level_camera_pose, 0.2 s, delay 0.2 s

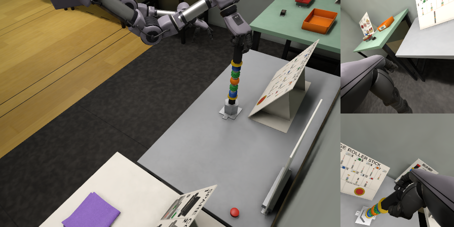R 236 598 910, 0 100 0, 64 0 -77, 43, tips 14 17 125, 23 75 125, 5 75 126, -12 41 59, -27 39 54. L 128 858 1416, 0 100 0, -98 0 -21, 96, tips 15 12 123, 26 -105 124, 5 -106 125, -16 -106 122, -40 -102 103. Base. Camera 1705, -6 73 68, 100 8 0
R559649478500600500564500423043t500500500i500500500m500500500r500500500l500500500 L532714604500600500402500479096t500500500i500500500m500500500r500500500l500500500 B500500500

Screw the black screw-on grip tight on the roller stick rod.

R559649478500600500600500495046t501499500i500501500m500501500r500499506l500499505
